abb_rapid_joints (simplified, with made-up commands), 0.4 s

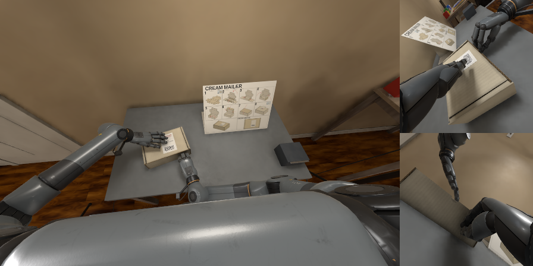R joints 17 19 -90 68 -82 -70 131, 401 65 817, 74 20 -65, 62 17 76, 0, tips 17 39 124, 24 52 125, 6 50 124, -13 52 121. L joints 11 57 -36 104 76 -53 -50, 472 242 855, 2 7 -100, -28 96 6, 28, tips 58 -103 74, 33 -143 97, 6 -153 101, -22 -144 97. Torso joints 784. Base. Head -6 58. Camera 117 -8 1524, 53 -5 -85, -10 -99 0
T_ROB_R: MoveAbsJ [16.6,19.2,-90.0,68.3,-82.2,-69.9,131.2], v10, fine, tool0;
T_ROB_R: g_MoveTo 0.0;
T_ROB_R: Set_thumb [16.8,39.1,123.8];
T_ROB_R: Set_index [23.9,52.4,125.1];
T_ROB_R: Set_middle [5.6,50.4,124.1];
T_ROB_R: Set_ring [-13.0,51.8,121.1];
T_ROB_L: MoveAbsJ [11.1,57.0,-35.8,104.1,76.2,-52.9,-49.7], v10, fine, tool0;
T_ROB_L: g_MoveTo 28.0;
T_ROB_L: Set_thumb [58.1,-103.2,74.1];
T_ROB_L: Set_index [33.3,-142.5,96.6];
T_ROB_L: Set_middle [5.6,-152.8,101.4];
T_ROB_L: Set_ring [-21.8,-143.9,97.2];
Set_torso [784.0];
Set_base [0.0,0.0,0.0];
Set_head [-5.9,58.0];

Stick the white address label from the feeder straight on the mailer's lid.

T_ROB_R: MoveAbsJ [16.6,19.3,-89.9,68.4,-82.1,-69.8,131.1], v10, fine, tool0;
T_ROB_R: Set_thumb [17.6,43.4,122.6];
T_ROB_R: Set_index [23.9,48.4,123.6];
T_ROB_R: Set_middle [5.6,49.9,124.1];
T_ROB_R: Set_ring [-13.5,52.3,121.1];
T_ROB_L: MoveAbsJ [5.7,59.8,-37.7,112.2,69.3,-52.2,-43.4], v150, fine, tool0;
T_ROB_L: g_MoveTo 12.6;
T_ROB_L: Set_thumb [57.8,-103.7,74.3];
T_ROB_L: Set_index [33.4,-142.6,96.7];
T_ROB_L: Set_middle [5.6,-140.3,113.2];
T_ROB_L: Set_ring [-21.8,-143.5,97.3];
